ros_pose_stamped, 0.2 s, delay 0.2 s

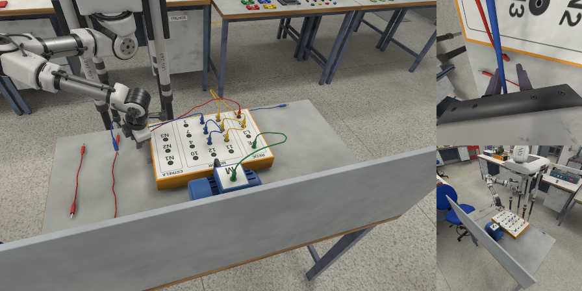R 532 -5 56, -25 -16 -95, 90 33 -29, 30. Base. Camera 1209 63 746, -63 23 -74, 29 96 5
pose: {position: {x: 0.5315, y: -0.0047, z: 0.0560}, orientation: {x: -0.562, y: -0.813, z: 0.139, w: 0.057}}
gripper: {position: 0.0298}
base: {forward: 0.0000, left: 0.0000, turn_left: 0.000}

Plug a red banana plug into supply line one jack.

pose: {position: {x: 0.5379, y: -0.0155, z: 0.0562}, orientation: {x: -0.562, y: -0.817, z: 0.124, w: 0.031}}
base: {forward: 0.0000, left: 0.0001, turn_left: 0.000}
